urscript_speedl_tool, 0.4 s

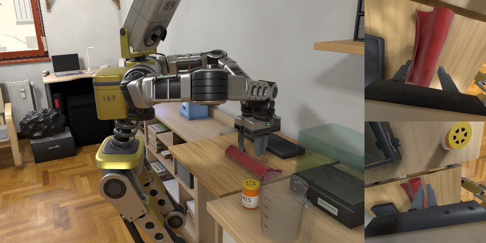R 241 445 979, -2 100 5, -91 0 -41, 9. L 241 491 1140, 1 100 -2, -91 0 -41, 66. Base. Camera 568, -1 32 95, 100 4 0

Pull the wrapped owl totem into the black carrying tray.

speedl(in_tool([0.024, 0.126, -0.044, 0.00, 0.12, 0.00]), a=5) # right
rq_move(233) # right
speedl(in_tool([0.023, 0.025, 0.001, 0.00, -0.04, 0.00]), a=5) # left
rq_move(101) # left
set_base([0.000, 0.000, 0.000])
